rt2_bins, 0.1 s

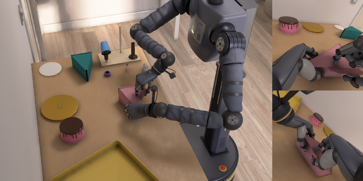R 432 88 942, 21 2 -98, 97 11 21, 15, tips 16 27 124, 15 70 125, 6 44 71, -10 41 63, -22 39 57. L 484 120 899, -11 -75 -65, -99 15 0, 37, tips 15 -17 124, 21 -71 126, 4 -68 126, -13 -63 122, -28 -65 109. Base. Camera 840 1375 2167, -21 -72 -66, -96 28 0

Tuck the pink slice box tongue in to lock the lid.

0 128 128 128 128 126 129 187 128 126 128 128 130 128 128 128 128 128 128 128 128 128 128 128 128 128 128 128 128 196 128 128 128 128 128 128 128 128 128 128 128 128 128 128 128 128 128 128
